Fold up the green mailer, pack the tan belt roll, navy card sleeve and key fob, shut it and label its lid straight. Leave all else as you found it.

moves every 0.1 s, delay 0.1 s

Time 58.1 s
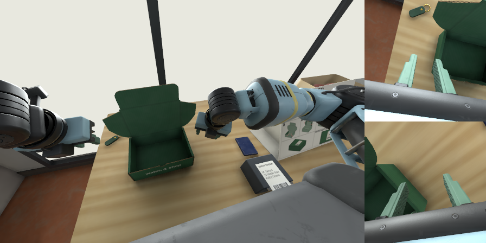C546 R530597330500595531596509472069e606546311 L435569302489590543597500526030e374536246 E485546

R522495521495518502507
R520493524495518503500
R519492525495518503508
R518491524495518503500
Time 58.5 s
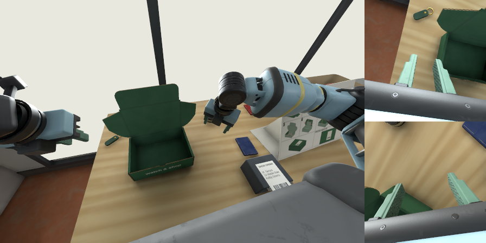C546 R540594341503598522583509444085e612545307 L432565301489590543597500526030e372533242 E485546

R517491524495518503507
R517491524495518503500
R517492524495517502500
R517492524495517502500e499493501
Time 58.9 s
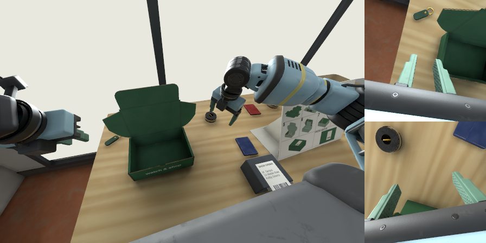C546 R548590351504599513564507424092e612544307 L433565301488590543597500526030e372533242 E485546

R517491524495518503500
R517491524496518503500
R517491525496518503500
R517491525495518503500
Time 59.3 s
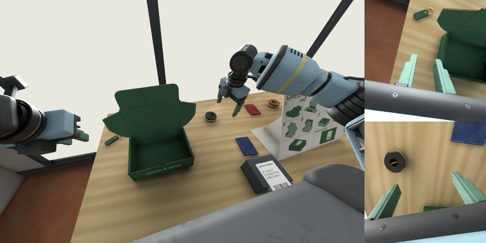C546 R554587360502600506545504411092e611542308 L433565301488590542597500526030e372533242 E485546

R516492522495516502500
R509496513497510501500
R503499505
hold
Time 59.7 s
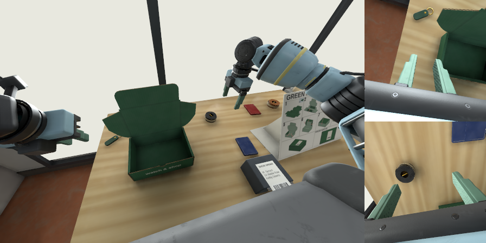C546 R559584368500600499526499404092e608541309 L433565301488590542597500526030e372533242 E485546

hold
hold
B500498500
B501496500
B501493500
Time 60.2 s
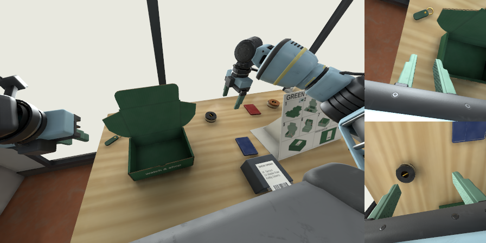C546 R559584368500600500526500404092e608541310 L433565301489590542597500526030e372533242 E485546

B502490500
B503486500
B503483500
B503481500
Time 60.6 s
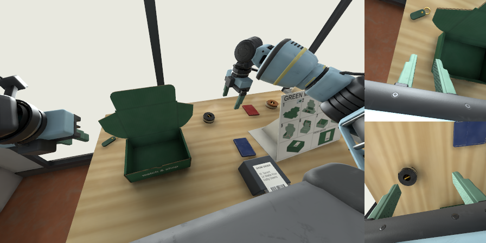C546 R559584368500600500526500404092e609541310 L433565301489590543597500526030e373533243 E485546

B504478500
B505476500
B505474500
B505471500
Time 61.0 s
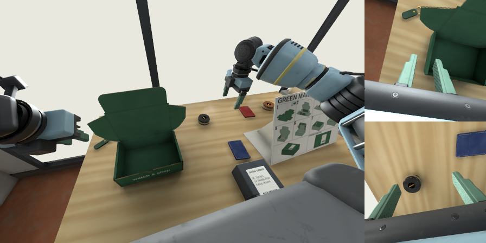C546 R559584368500600500527500404092e609541310 L433565301489590543597500526030e373533243 E485546

B506469500
B506467500
B506466500
B507464500
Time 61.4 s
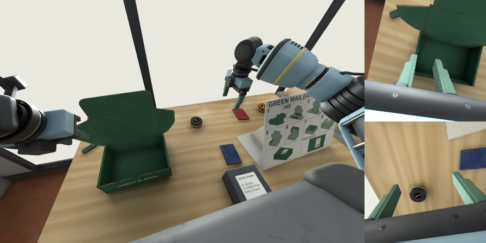C546 R559584368500600500527500404092e610541310 L433565301489590542597500526030e374533243 E485546

B507463500
B507462500
B507461500
B508461500
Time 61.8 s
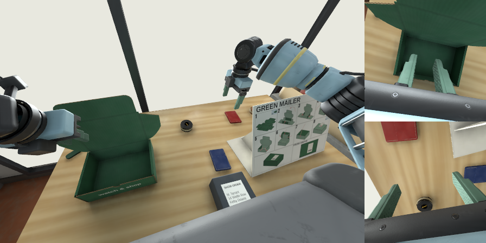C546 R559584368500600500527500404092e610541311 L433565301489590542597500526030e374533243 E485546

B508461501
B508460501
B507460500
B507461500
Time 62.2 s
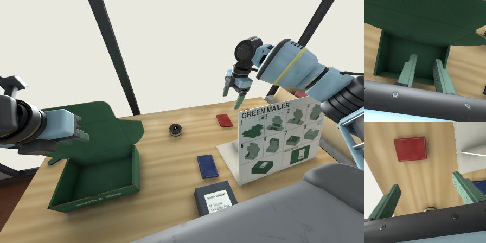C546 R559584368500600500527500404092e608541310 L433565301489590542597500526030e372533242 E485546

B507461500
B507462500
R500500500 B507463500
B507465500
